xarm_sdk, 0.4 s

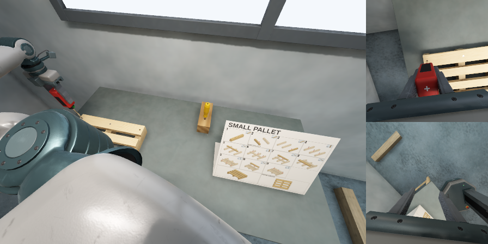R 417 -544 342, 0 1 -100, -91 40 0, 73. L 157 827 218, 0 1 -100, 42 -91 -1, 42. Base. Head 37 54. Camera 109 41 730, 47 36 -81, 61 -80 0
right.set_servo_cartesian([417.0, -543.8, 341.5, 179.9, 0.3, -113.9])
right.set_gripper_position(482)
left.set_servo_cartesian([157.4, 826.5, 218.3, -179.2, -0.2, 24.8])
left.set_gripper_position(278)
base.move(0.0, 0.0, 0.0)
head.move(37.2, 53.8)

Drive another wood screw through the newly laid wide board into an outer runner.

right.set_servo_cartesian([417.3, -542.5, 342.2, 179.9, 0.1, -113.9])
left.set_servo_cartesian([156.6, 825.9, 208.0, -179.9, 0.0, 24.3])
left.set_gripper_position(212)
